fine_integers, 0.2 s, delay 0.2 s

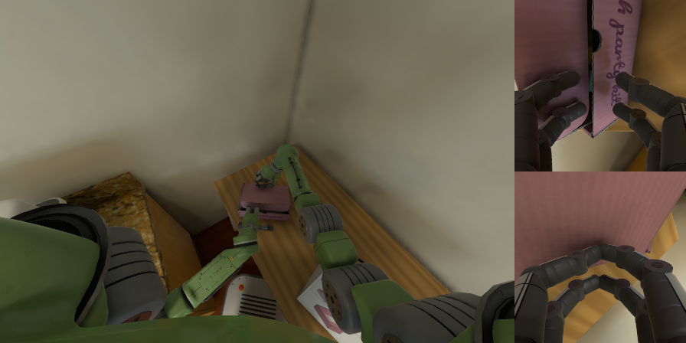R 576 71 107, -2 42 -91, -7 90 42, 0, tips 18 -5 142, 18 4 144, -18 3 144, -18 -6 144. L 413 82 84, 70 5 -71, -71 -5 -71, 35, tips 19 22 146, 18 -28 147, -18 -22 147, -18 22 147. Base. Camera 103 11 852, 59 10 -80, 16 -99 0
57620,7099,10728,1095,-30569,-6806,0,1762,-457,14152,1842,422,14450,-1842,333,14421,-1842,-621,14449,41284,8172,8400,-18114,16895,-6965,3456,1862,2216,14625,1842,-2840,14673,-1842,-2249,14675,-1842,2224,14686,0,0,0

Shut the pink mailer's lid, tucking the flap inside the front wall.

56924,7247,9393,1067,-30544,-6721,0,1794,1079,13374,1842,-2816,12323,-1842,-2669,12456,-1842,2419,12503,41409,8185,7882,-18122,16895,-6961,4131,1863,2298,14634,1842,-3533,14680,-1842,-2264,14684,-1842,2213,14691,-3,16,2
